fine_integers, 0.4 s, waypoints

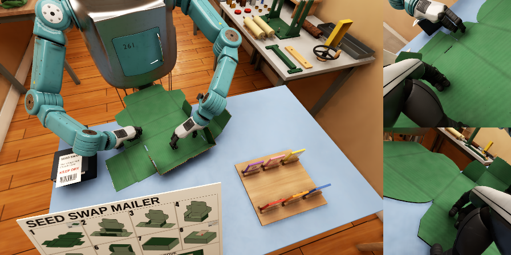R 417 -193 5, -21 5 -98, -12 99 7, 38, tips 17 10 112, 16 82 113, 6 44 74. L 533 3 16, -4 -1 -100, 0 100 -1, 75, tips 16 -1 124, 21 -90 126, 5 -91 124. Base. Camera 887 -161 667, -50 28 -82, 49 87 0
41705,-19257,516,1923,-29251,-902,3777,1675,1004,11174,1556,8201,11285,598,4361,7433,53310,296,1627,28,-30994,142,7456,1612,-88,12382,2128,-9012,12571,464,-9078,12390,0,0,0

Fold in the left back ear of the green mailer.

41722,-18798,1402,1833,-29218,-279,2375,1379,1276,11197,1559,8196,11291,616,4319,7498,53197,702,152,17,-30862,-16,7311,1523,-368,12441,2111,-9030,12557,408,-9117,12514,19,11,4
